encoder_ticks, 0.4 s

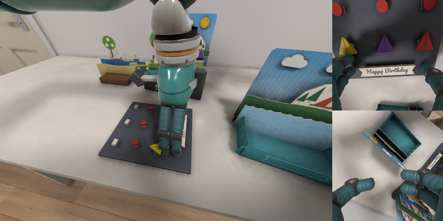R joints 99 70 -66 106 105 -99 -64, 437 -216 275, -1 -1 -100, -56 83 0, 37, tips 0 -28 129, 12 27 131, -12 26 131. L joints 74 37 -72 112 70 -85 -97, 357 20 28, 0 -9 -100, 99 -11 1, 110, tips 0 64 146, 12 -63 147, -12 -63 147. Torso joints 472. Base. Head 11 43. Camera 189 16 229, 72 14 -68, 19 -98 0
3174,2850,1303,3259,3247,926,1319,37,0,-28,129,12,27,131,-12,26,131,2891,2464,1231,3328,2843,1084,946,110,0,64,146,12,-63,147,-12,-63,147,472,0,0,2048,2174,2536

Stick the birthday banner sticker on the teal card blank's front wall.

3174,2850,1302,3259,3247,926,1318,37,0,-27,129,12,27,131,-12,25,131,2890,2464,1231,3328,2842,1084,946,99,0,60,146,12,-60,147,-12,-61,147,472,0,0,2048,2174,2535
